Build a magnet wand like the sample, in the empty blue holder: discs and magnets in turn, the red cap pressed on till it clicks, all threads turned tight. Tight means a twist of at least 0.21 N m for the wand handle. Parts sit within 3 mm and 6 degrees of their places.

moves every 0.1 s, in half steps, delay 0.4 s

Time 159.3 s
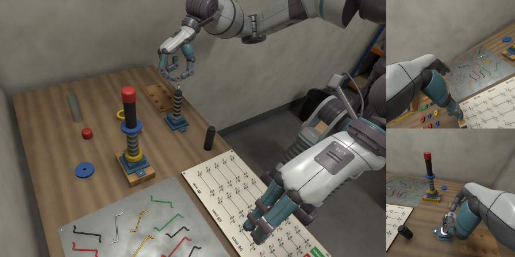C543 R498617429517590460408500460008t525537634i527575637m508555579e581612542 L550597305500600500583500556119t521513652i530370654m506370654e661585260

R500520500
R500526500
R500528500
R500524500
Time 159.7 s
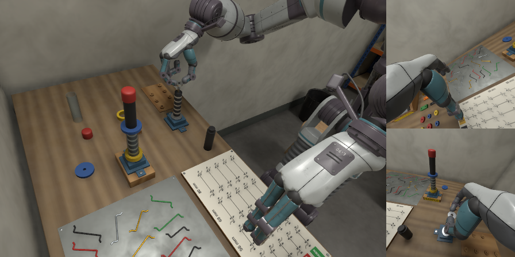C543 R499618425514593465408498460008t525537634i527575637m508555579e578612542 L550597305500600500583500556119t521513652i530370654m506370654e661585260

R500514500
hold
hold
Rt500505498i500495498
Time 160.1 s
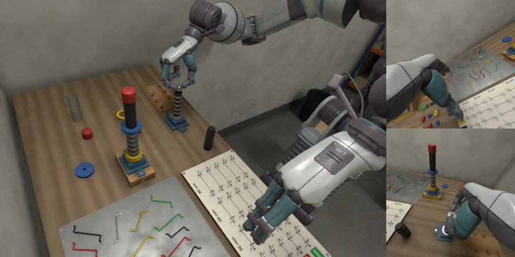C543 R499623425513593465408498460008t525537634i527575637m508555579e581614541 L550597305500600500583500556119t521513652i530370654m506370654e661585260

Rt500502499i500498499
Rt500499500i500501500
hold
Rt500498500i500501500
